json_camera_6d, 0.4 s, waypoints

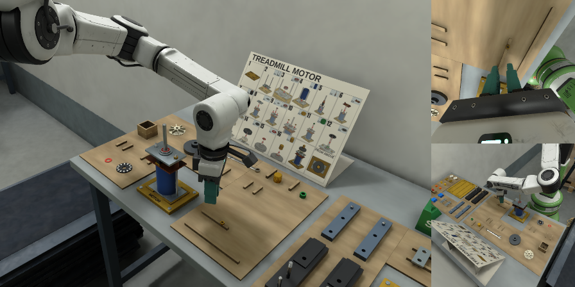R -9 126 914, -4 84 54, -20 53 -83, 19. Base. Camera 686, 3 -84 -55
{"arm": {"position": [-0.009, 0.126, 0.914], "rotation": [0.979, 0.139, -0.149, -0.200, 0.528, -0.826], "gripper": 0.019}, "base": [0.000, 0.000, 0.000]}

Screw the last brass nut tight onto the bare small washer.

{"arm": {"position": [0.018, 0.180, 0.919], "rotation": [0.974, 0.150, -0.171, -0.226, 0.530, -0.818], "gripper": 0.019}, "base": [0.000, 0.000, 0.000]}
